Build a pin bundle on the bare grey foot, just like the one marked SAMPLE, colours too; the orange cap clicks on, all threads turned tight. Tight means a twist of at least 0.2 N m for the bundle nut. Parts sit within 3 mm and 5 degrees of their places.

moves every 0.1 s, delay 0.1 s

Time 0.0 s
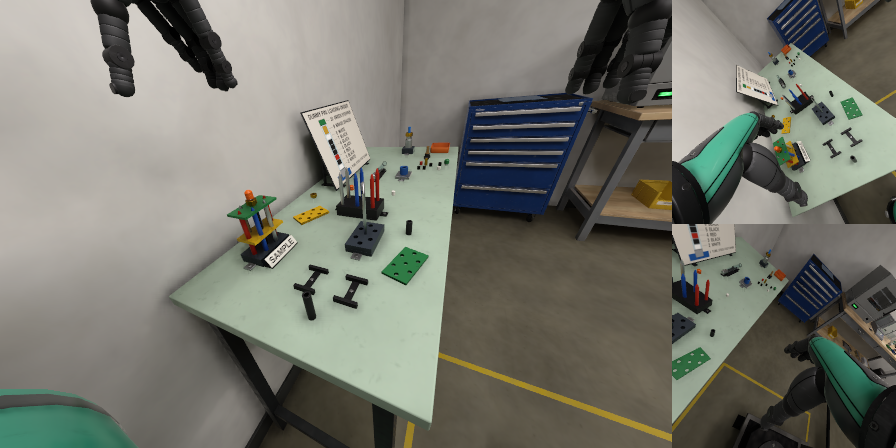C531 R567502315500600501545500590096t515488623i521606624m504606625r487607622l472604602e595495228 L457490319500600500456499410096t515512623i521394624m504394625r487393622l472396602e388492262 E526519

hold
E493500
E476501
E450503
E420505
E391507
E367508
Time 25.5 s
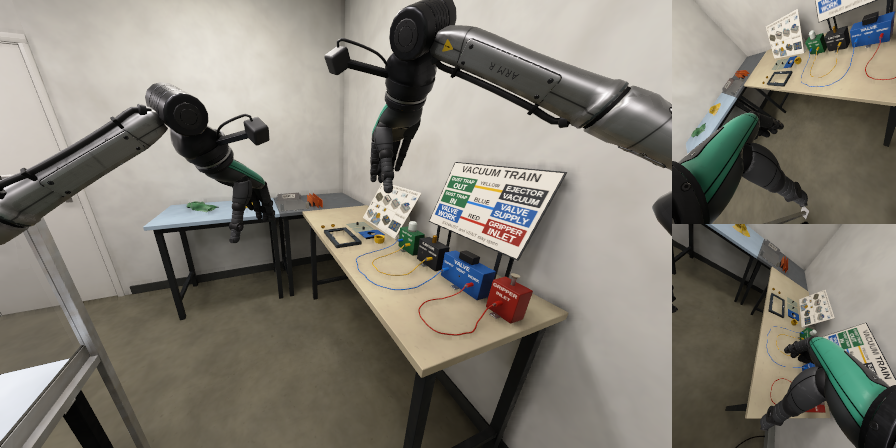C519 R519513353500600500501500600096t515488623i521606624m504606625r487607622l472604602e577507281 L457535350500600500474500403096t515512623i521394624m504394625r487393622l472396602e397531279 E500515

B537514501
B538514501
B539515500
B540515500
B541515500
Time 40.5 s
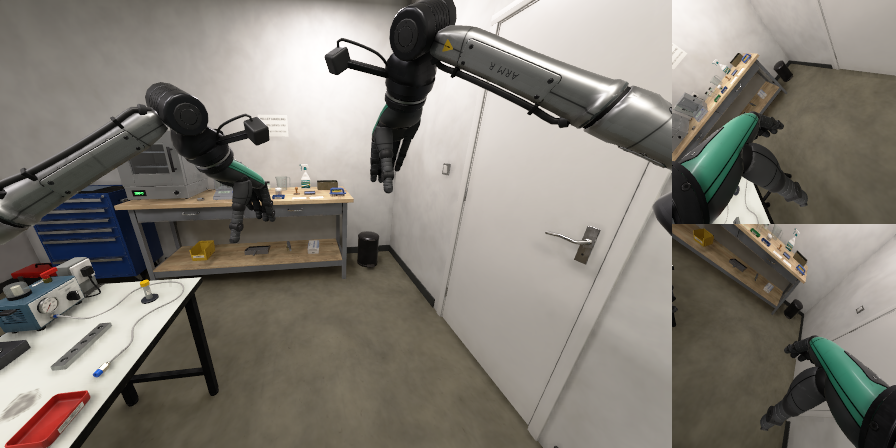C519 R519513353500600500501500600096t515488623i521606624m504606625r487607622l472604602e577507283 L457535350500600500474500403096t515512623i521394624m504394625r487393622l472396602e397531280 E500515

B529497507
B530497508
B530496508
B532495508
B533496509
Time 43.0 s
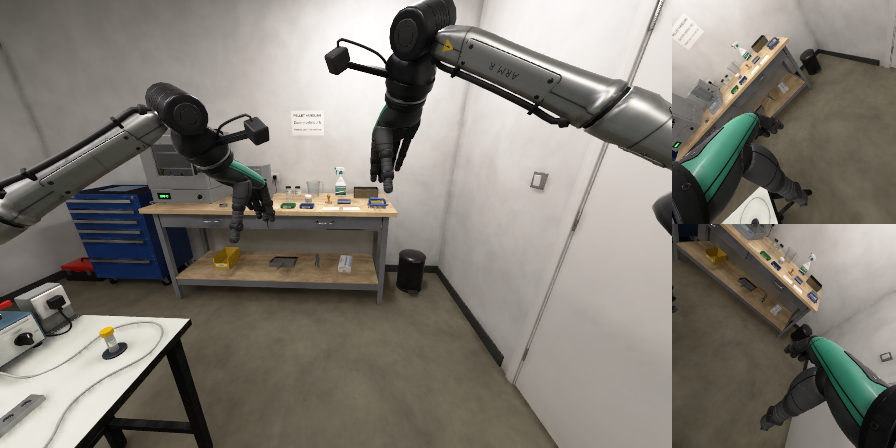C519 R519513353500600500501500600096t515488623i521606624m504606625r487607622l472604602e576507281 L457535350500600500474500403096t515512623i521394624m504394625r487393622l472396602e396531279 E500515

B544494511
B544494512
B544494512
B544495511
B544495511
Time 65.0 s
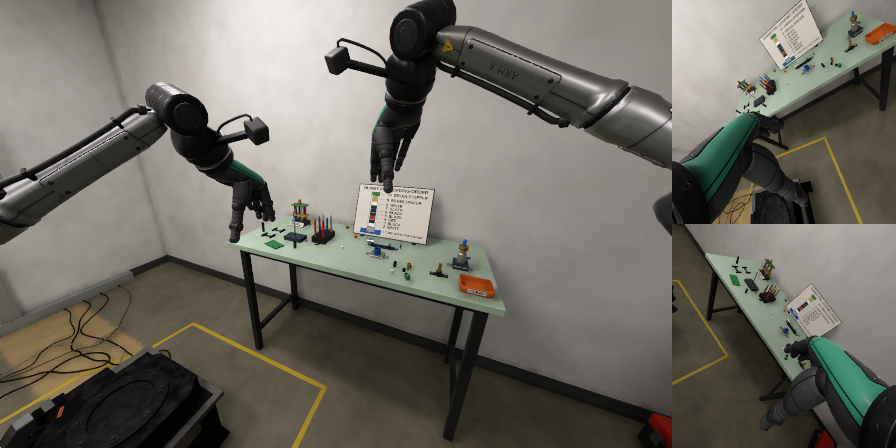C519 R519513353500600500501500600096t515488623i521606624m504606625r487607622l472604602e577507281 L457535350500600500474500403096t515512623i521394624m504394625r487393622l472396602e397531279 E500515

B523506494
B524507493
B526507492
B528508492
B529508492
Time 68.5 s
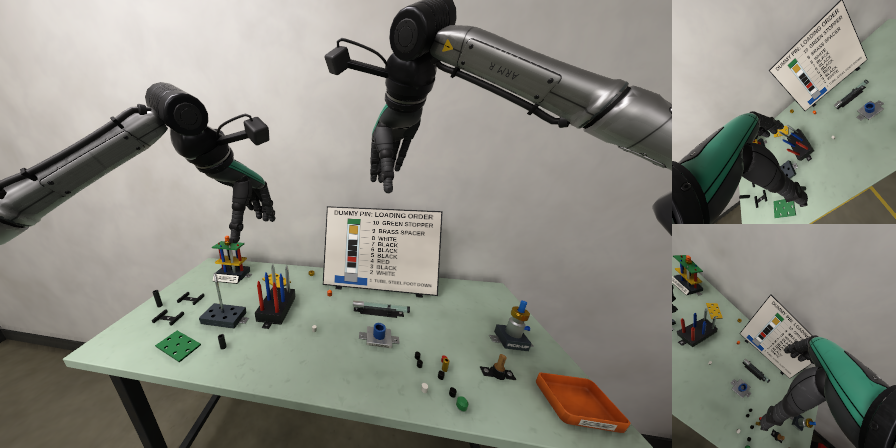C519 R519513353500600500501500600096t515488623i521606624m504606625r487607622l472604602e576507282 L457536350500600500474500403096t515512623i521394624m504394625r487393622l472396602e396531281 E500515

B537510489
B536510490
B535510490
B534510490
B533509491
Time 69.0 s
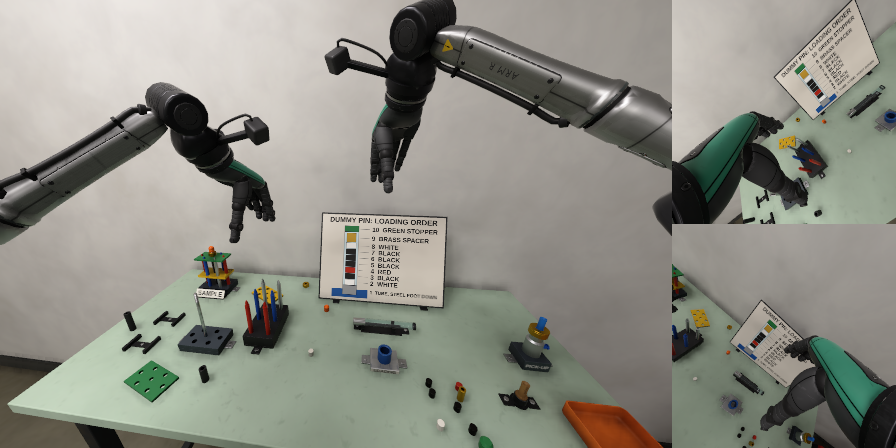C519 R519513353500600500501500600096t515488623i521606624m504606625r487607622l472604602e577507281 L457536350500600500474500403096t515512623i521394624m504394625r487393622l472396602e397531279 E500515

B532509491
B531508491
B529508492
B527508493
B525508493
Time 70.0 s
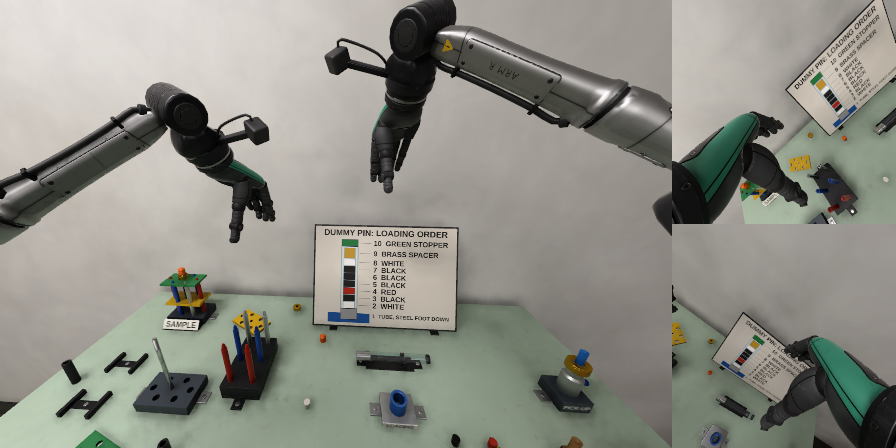C519 R519513353500600500501500600096t515488623i521606624m504606625r487607622l472604602e577507281 L457536350500600500474500403096t515512623i521394624m504394625r487393622l472396602e397531278 E500515

B516505495
B514504496
B512503497
B510503497
B508502498
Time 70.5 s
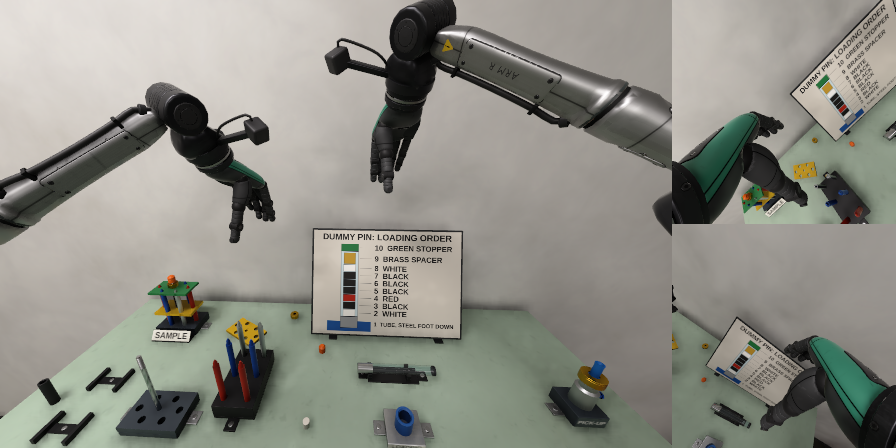C519 R519513353500600500501500600096t515488623i521606624m504606625r487607622l472604602e577507281 L457536350500600500474500403096t515512623i521394624m504394625r487393622l472396602e397531279 E500515

B506502498
B504501499
hold
hold
hold
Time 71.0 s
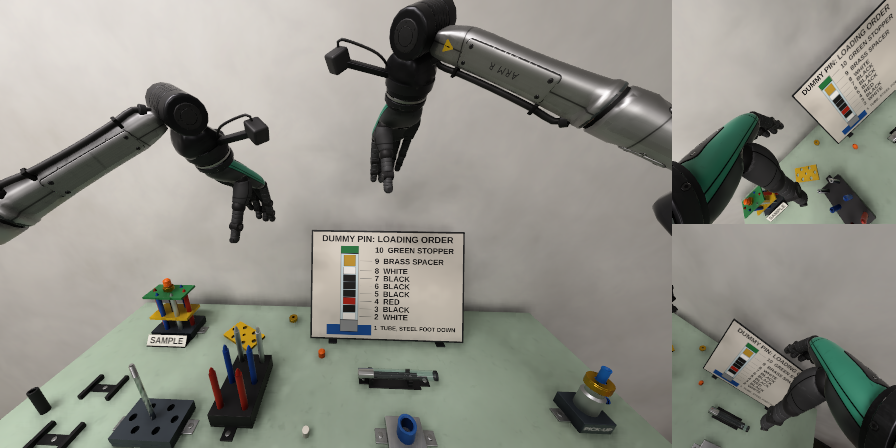C519 R519513353500600500501500600096t515488623i521606624m504606625r487607622l472604602e577507281 L457536350500600500474500403096t515512623i521394624m504394625r487393622l472396602e397531278 E500515

E507505
E529521
E562545
E594568
E614582
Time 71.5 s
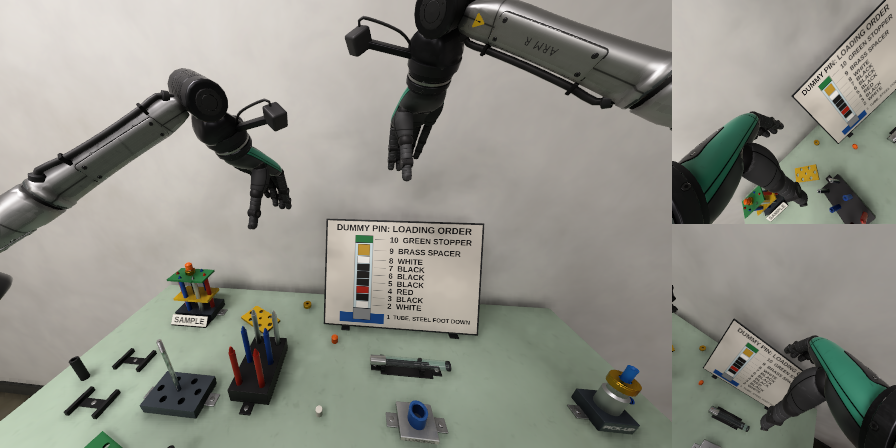C523 R532511351500600500511500599096t515488623i521606624m504606625r487607622l472604602e582505273 L470534354500600500464500407096t515512623i521394624m504394625r487393622l472396602e403529289 E506519

E614583
E596570
E562546
hold
hold
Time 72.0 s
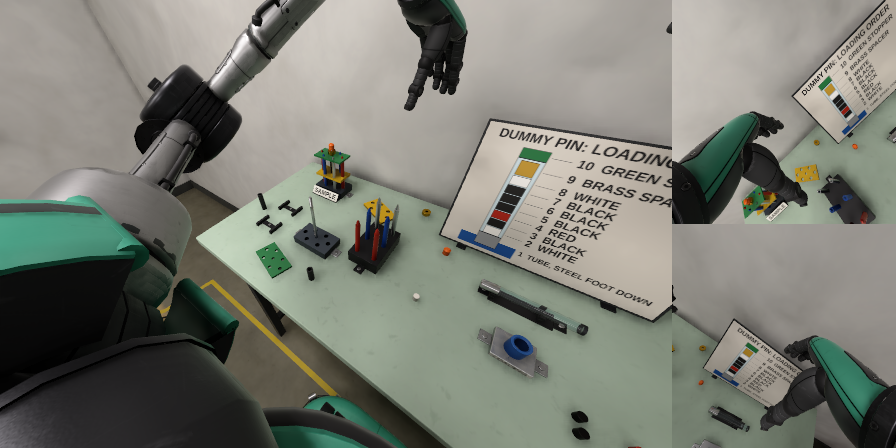C545 R593501319500600500560500580096t515488623i521606624m504606625r487607622l472604602e597495227 L542524354500600500422500438096t515512623i521394624m504394625r487393622l472396602e451520332 E536541

hold
hold
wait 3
Li499500500m500505500r500501500
Li497500500m500529496r500518501l500505503
Li496500500m501553477r500547490l503533506
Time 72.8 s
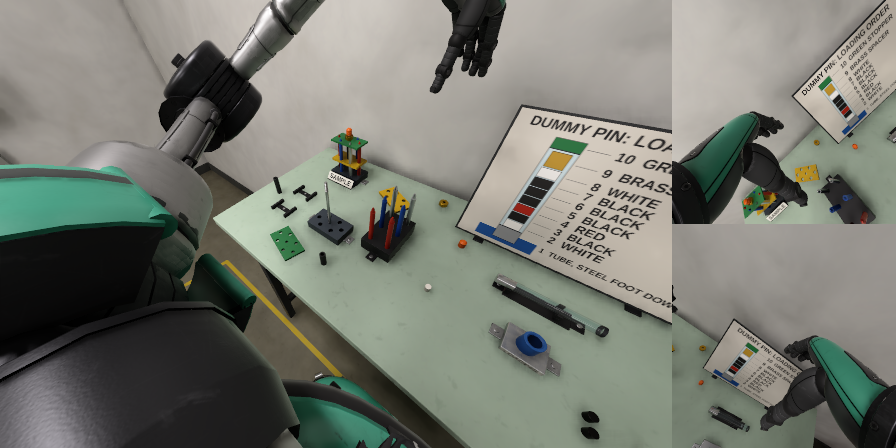C546 R597500316500600500563500577096t515488623i521606624m504606625r487607622l472604602e597495223 L547523352500600500419500441096t515512623i521394624m504397625r487394622l472396602e455519334 E539543

Li495500500m502553460r502563461l507560489
Lm502532455r503544450l507558460
Lr502518458l502530455
Lm500501489r501502480l501505469
Lm500500497l501499491
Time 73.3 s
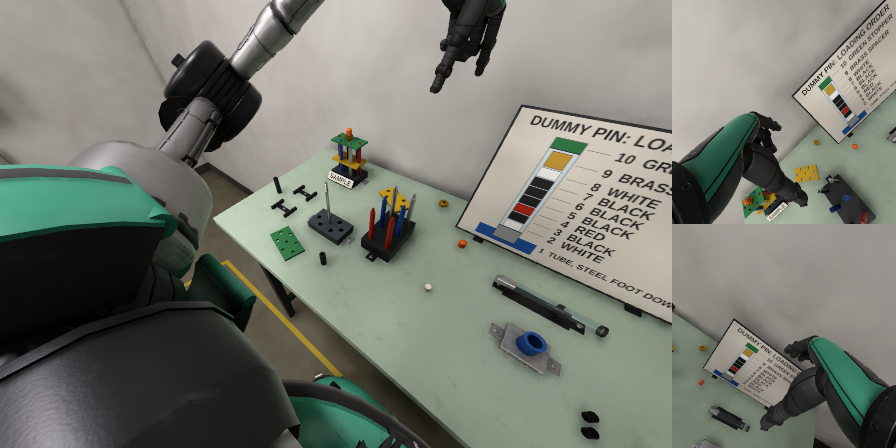C546 R597500316500600500563500577096t515488623i521606624m504606625r487607622l472604602e597495223 L547523352500600500419500441072t515512623i515395624m506456578r490459574l478463572e455519334 E539543

Lr500500497l501500496
hold
hold
hold
L491500496500504500500t500495502i500511502
L480500492500508500500t500489502i500517502
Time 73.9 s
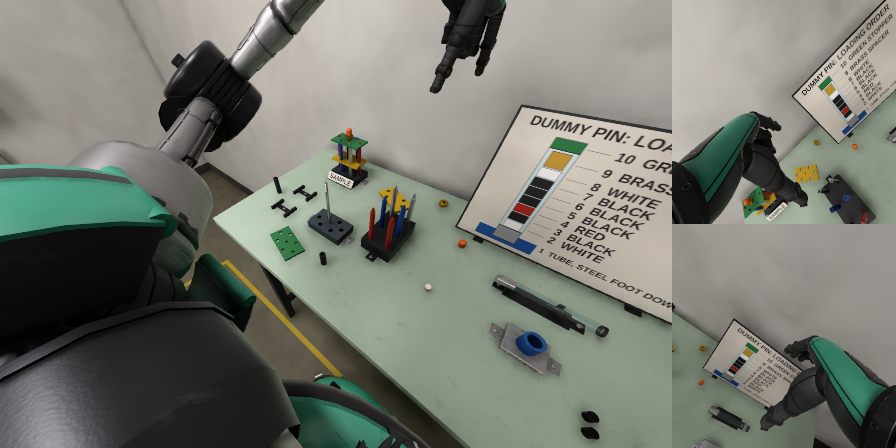C546 R597500316500600500563500577096t515488623i521606624m504606625r487607622l472604602e597495223 L547523352500600500419500442072t515512623i515395624m506456575r490460566l479461560e455519334 E539543

L467499487500512500500t500489501i500516501
L458499484500516500500t500488500i500511500
L454500482500518500500t500490500i500511500
L453500481499519501500t500489500i500512500
L453500481499519501500t500489500i500511500
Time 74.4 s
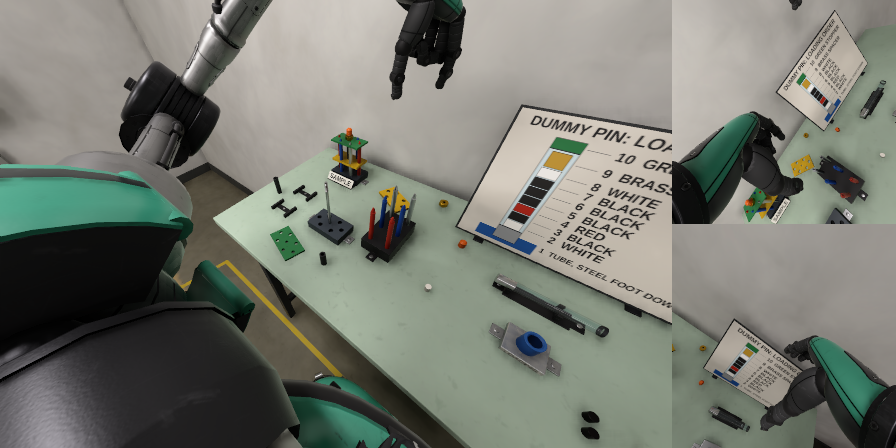C546 R597500316500600500563500577096t515488623i521606624m504606625r487607622l472604602e597495223 L525523344500600501405501468040t515493625i515420626m506456575r490460566l479461560e434524332 E539543

L453500481499519501500t500490500i500505500
L452500481499520501500t500490500i500506500
L452499481499520500500t500491500
L453499481499519500500t500499499i500505499
L454501481499518501500t500490498i501514497m500500497r500500498l500499498
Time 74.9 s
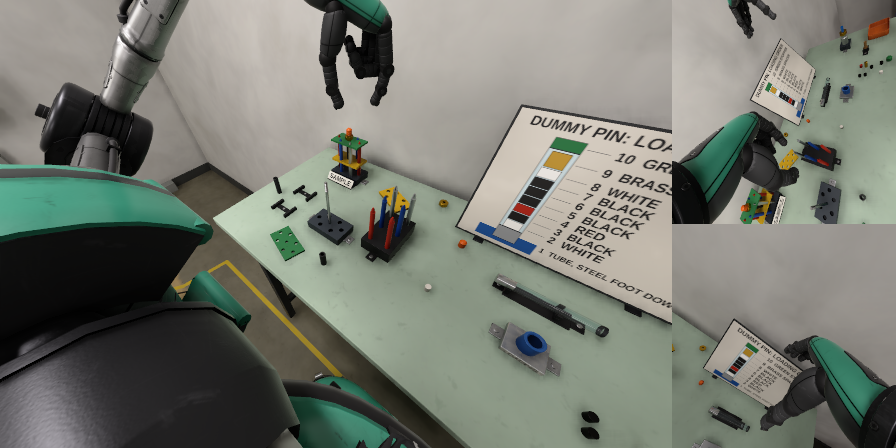C546 R597500316500600500563500577096t515488623i521606624m504606625r487607622l472604602e597495223 L502523335501600501400501499022t515480625i515429626m506456575r490460566l479461560e416526324 E539543

L459507483499517501500t500497500i499500500m500500499r500501500l500500499
L466515486499514501500t500492499i500505499m500500499r500500499l500500499
L476528491499510501500t500501501i500493501m500500502r500500501l500500501e471492466
L486539495499506500500i500496501e476495468
L494547498m500500501
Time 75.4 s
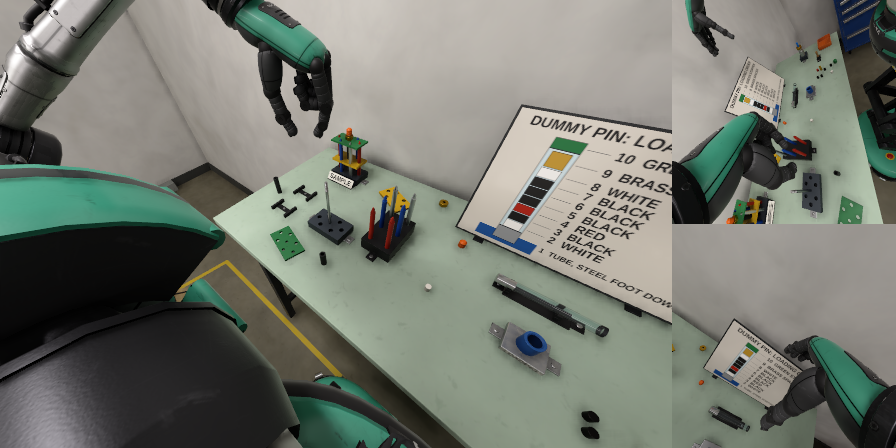C546 R597500316500600500563500577096t515488623i521606624m504606625r487607622l472604602e597494223 L485532328500600500403500524015t515475624i516433625m506456574r490460566l478461559e397522307 E539543

L498552500
L500554500
L500554500
L500554500
L500554500501500500500
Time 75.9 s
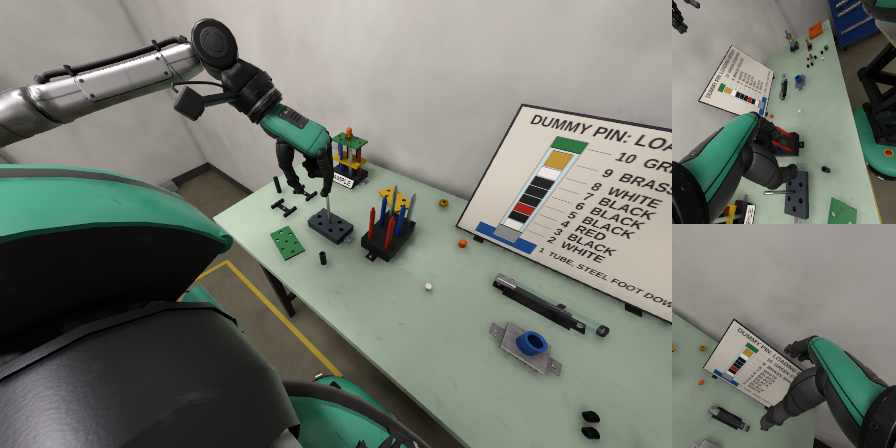C546 R597500316500600500563500577096t515488623i521606624m504606625r487607622l472604602e597494223 L484560328500600499403500525018t515476625i515430626m506456574r490460566l478461560e390519296 E539543

L500554500
L500554500
L500552500
L500548501
L500537500
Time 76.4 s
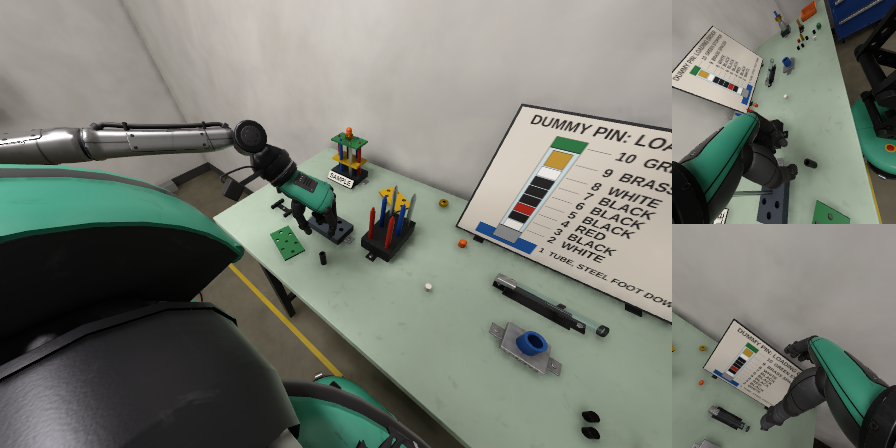C546 R597500316500600500563500577096t515488623i521606624m504606625r487607622l472604602e597494223 L484589327500600500403500525018t515476625i515430626m506456574r490460566l478461560e390519297 E539543

L499525500
L500512500
hold
hold
hold
hold
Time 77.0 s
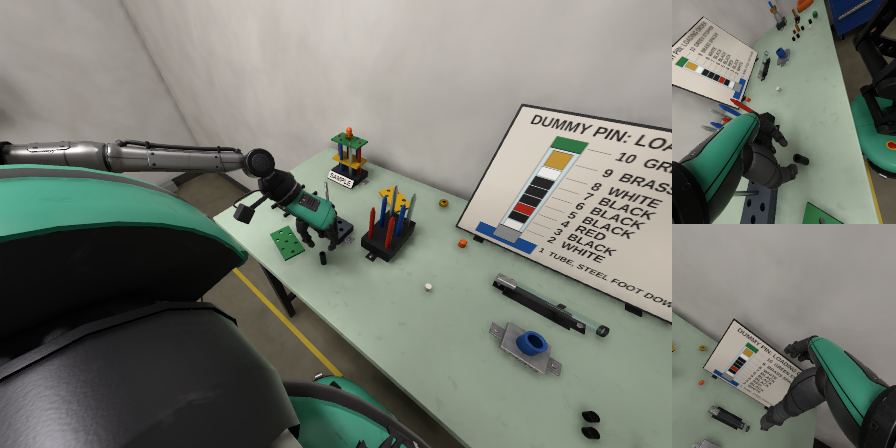C546 R597500316500600500563500577096t515488623i521606624m504606625r487607622l472604602e597494223 L484598328500600500403500525018t515476625i515430626m506456574r490460566l478461560e392520300 E539543

L500506500
L500513500
L500517501
L500518501
L500516500
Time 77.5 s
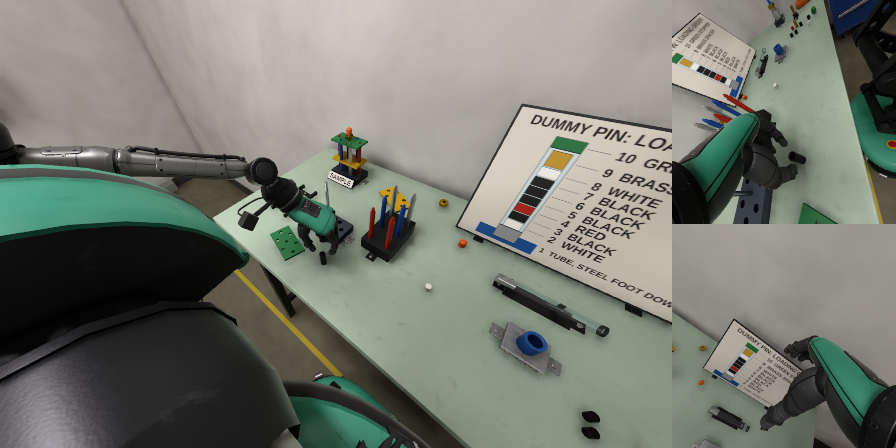C546 R597500316500600500563500577096t515488623i521606624m504606625r487607622l472604602e597494223 L484604328500600500403500525018t515476625i515430626m506456574r490460566l478461560e393522302 E539543

L500512499
L499507499
hold
L500500500
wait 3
L500499500t500494500i500506500
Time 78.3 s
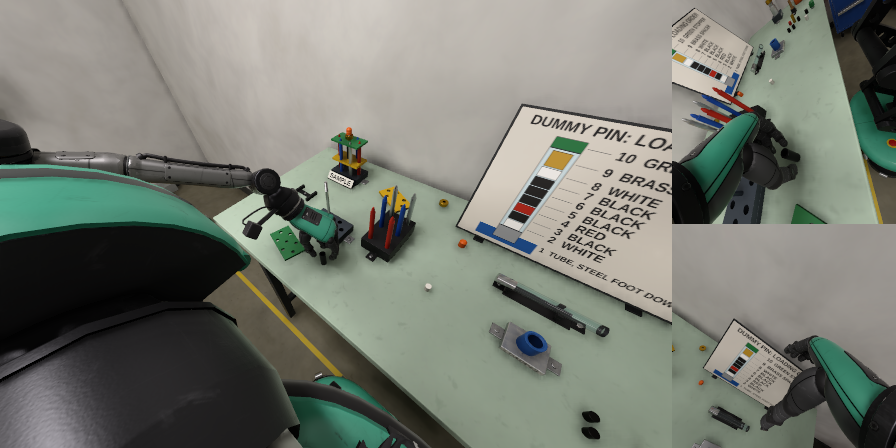C546 R597500316500600500563500577096t515488623i521606624m504606625r487607622l472604602e597494223 L484608328500600500403500525018t515476625i515430626m506456574r490460566l478461560e394523303 E539543

hold
Lt500494500i500506500
Lt500495500i500507500
Lt500496500i501506500
Lt500495500i501507500
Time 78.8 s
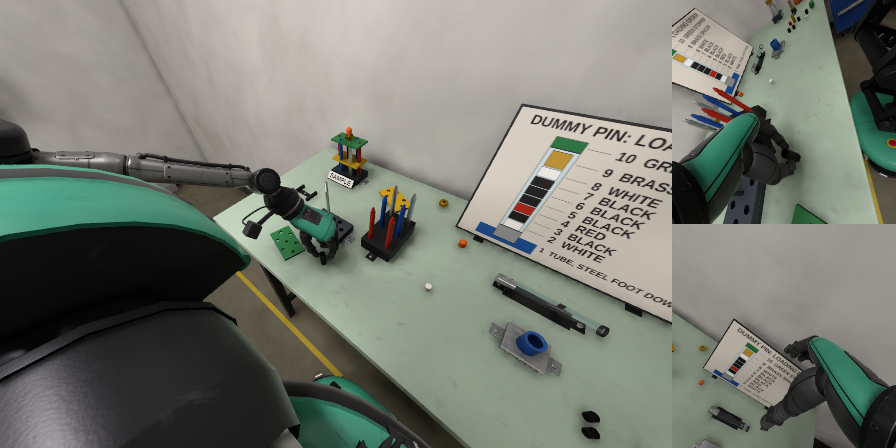C546 R597500316500600500563500577096t515488623i521606624m504606625r487607622l472604602e597494223 L484608328500600500403500525006t515469625i515438626m506456574r490460566l478461560e394523303 E539543

Lt500499499
Lt500493498i501508497m500500499r500500499l501500499
Lt501487495i502514494m500500497r500500497l501500497
Lt502481494i503517493
Lm500500497r500500497l501500497
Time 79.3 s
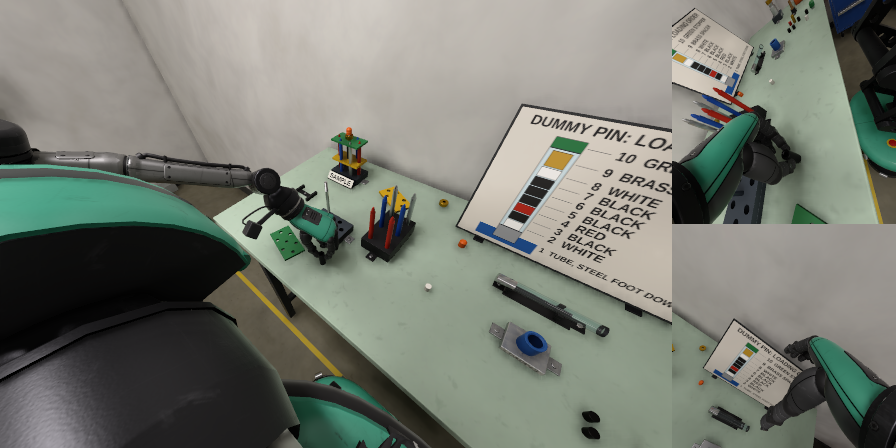C546 R597500316500600500563500577096t515488623i521606624m504606625r487607622l472604602e597494223 L484608328500600500403500525003t515467624i516442625m506456572r490460564l479461557e394523303 E539543

Li502516494m500500497r500500497l501500498
Lt501486496i501514495m500500497l500500498
Lt501492498i500509497m500500497r500500497l500500498
Lt501493498i501507498m500500497l500500498
L500494500m500500497r500499497l500499498
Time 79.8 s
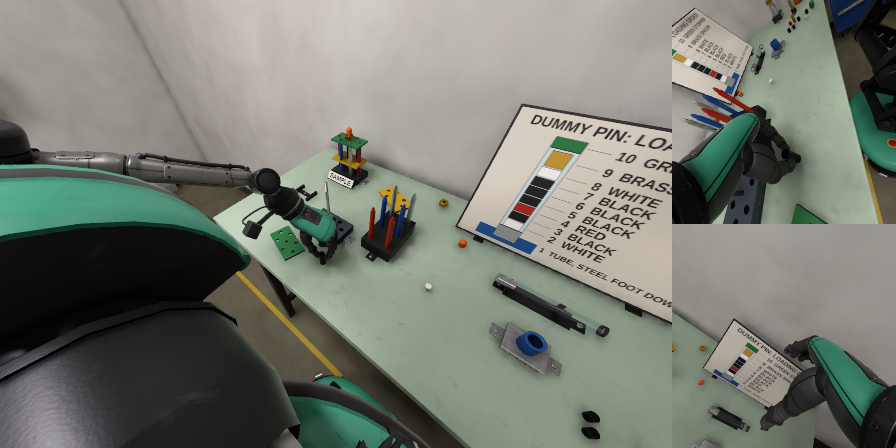C546 R597500316500600500563500577096t515488623i521606624m504606625r487607622l472604602e597494223 L484608328500600500403500525003t516467624i516441626m506456568r490460560l479461554e394523303 E539543

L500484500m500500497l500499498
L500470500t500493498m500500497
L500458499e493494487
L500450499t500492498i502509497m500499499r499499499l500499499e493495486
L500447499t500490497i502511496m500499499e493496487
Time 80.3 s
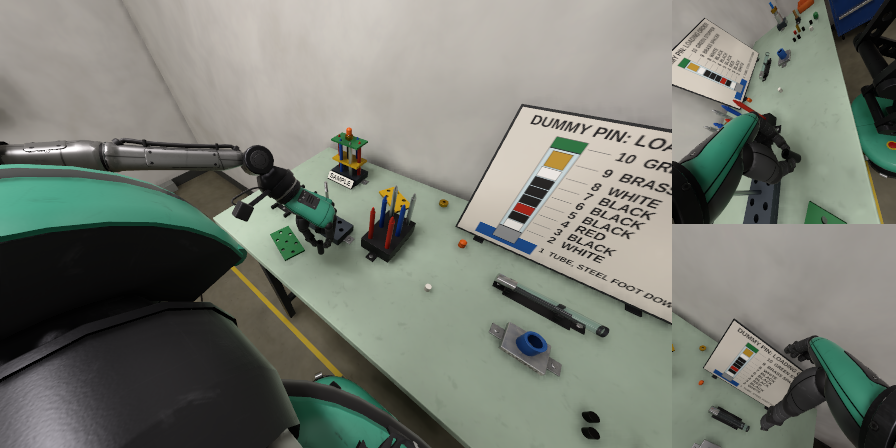C546 R597500316500600500563500577096t515488623i521606624m504606625r487607622l472604602e597495223 L484594328500600500403500525003t516467624i516441626m507456564r490459558l479460552e392521299 E539543

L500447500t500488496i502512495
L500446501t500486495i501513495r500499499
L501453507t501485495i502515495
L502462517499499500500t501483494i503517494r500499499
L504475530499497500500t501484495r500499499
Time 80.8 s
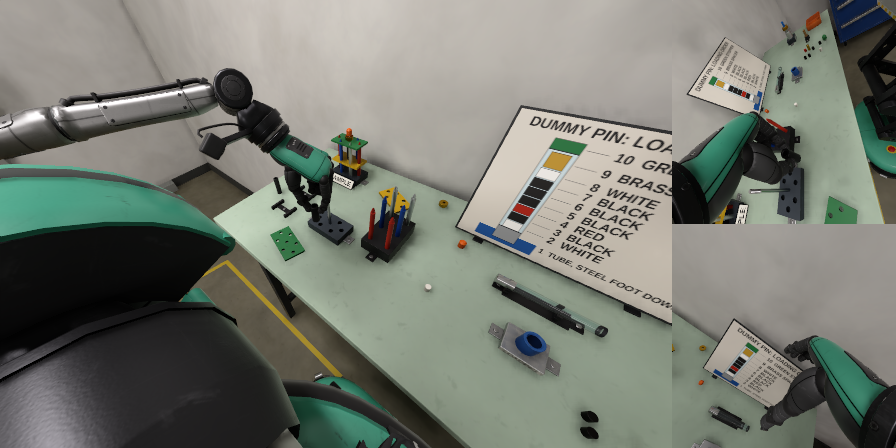C546 R597501316500600500563500577096t515488623i521606624m504606625r487607622l472604602e597495224 L484568330500600501403500525003t516466624i516442626m507455563r490458556l478459551e390520295 E539543

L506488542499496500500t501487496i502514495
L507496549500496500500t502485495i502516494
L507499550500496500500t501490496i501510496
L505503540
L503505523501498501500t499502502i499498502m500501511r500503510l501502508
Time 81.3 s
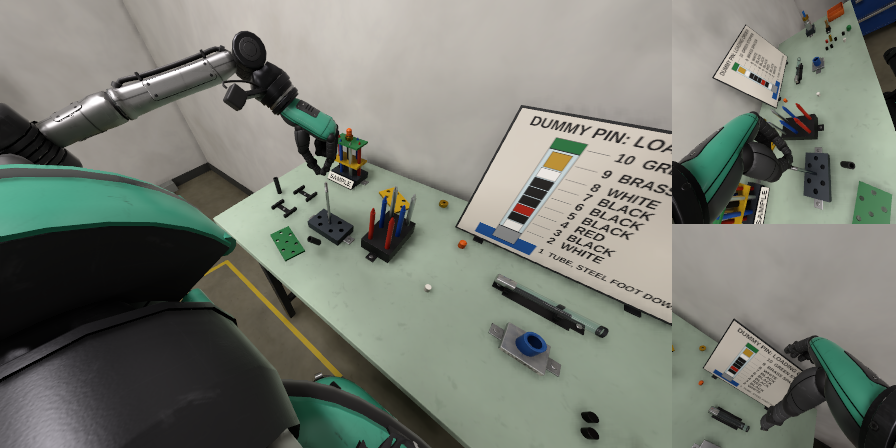C546 R597501316500600500563500577096t515488623i521606624m504606625r487607622l472604602e597495223 L487563352500600499402501518000t515459622i517449623m507455563r490457556l478459551e398525308 E539543

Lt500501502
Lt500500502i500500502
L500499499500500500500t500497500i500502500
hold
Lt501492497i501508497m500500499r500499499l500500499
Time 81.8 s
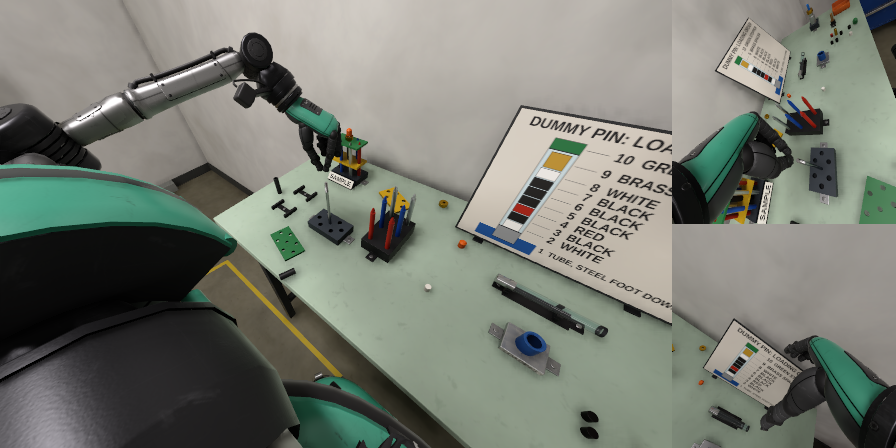C546 R597501316500600500563500577096t515488623i521606624m504606625r487607622l472604602e597495223 L488564356500600499401500517000t514460624i516448626m507456574r490460566l479461559e401526312 E539543

Lt502486495i503514494m500500497r500500497l500500497
Lt501494498i501506498r500500497l501500497
Lt501496499i500503499m500500497r500500497
L499500499t501497499i500502499m500500497l500500498
L496501495502503499500t501502500i500499500m500500499l500500499
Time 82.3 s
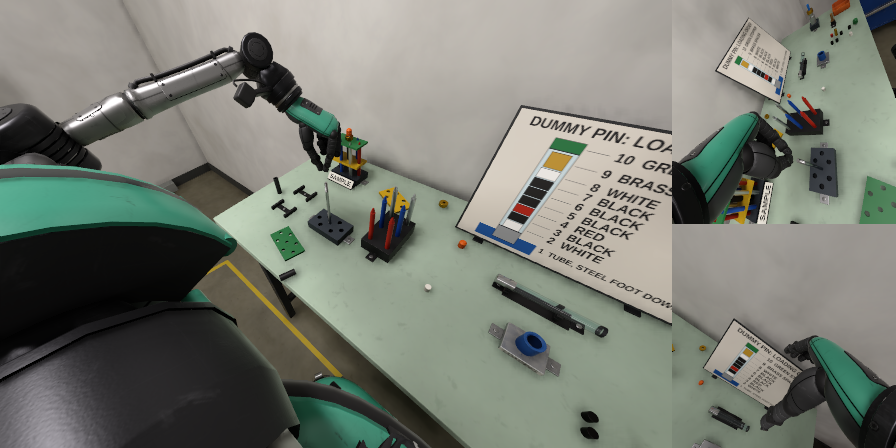C546 R597501316500600500563500577096t515488623i521606624m504606625r487607622l472604602e597495223 L488564356500600499401500517000t515459624i517448625m507456570r490460562l479461556e401526312 E539543

L492502490504506497500t500510500i499489501m500500502r500500502l500500502
L487503483506510495500t500516500i498482501m500500505l500500503
L483504477508513494500t500515500i498484500
L481505474509515494500r500500502l500500502
L480505473509515493500r500500502
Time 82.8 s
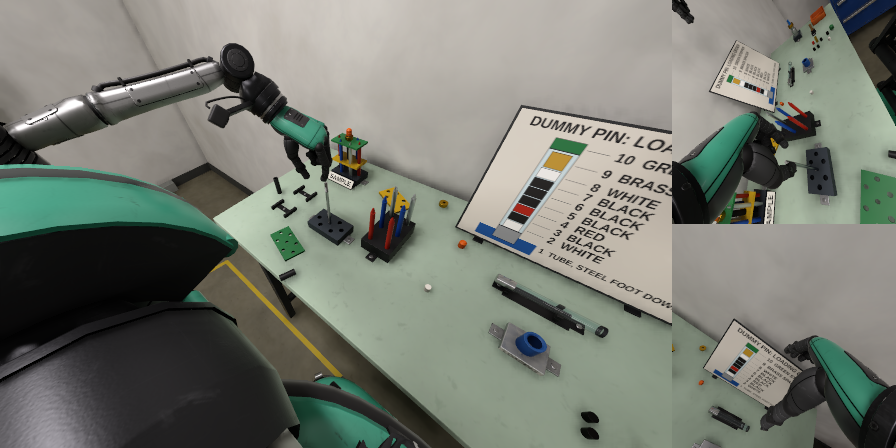C546 R597501316500600500563500577096t515488623i521606624m504606625r487607622l472604602e597495223 L482565349508599509406504533016t515475624i515432626m507456574r490460564l479461558e394522304 E539543

L480505473509515493500t500501500
L480506474509515493500
L480508474509516494500
L480510475509516494500
L481516476509516493500
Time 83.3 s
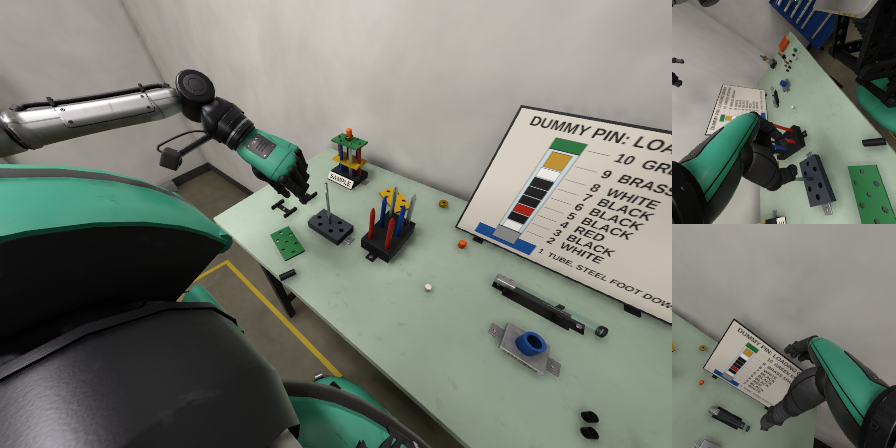C546 R597501316500600500563500577096t515488623i521606624m504606625r487607622l472604602e597495223 L471569334526594523422507562019t515477624i515430626m507456574r490460566l479461559e384517281 E539543

L482523477509516493500
L483531478509516494500
L483536479509516494500
L483538480509515494500
L484539481509515494500
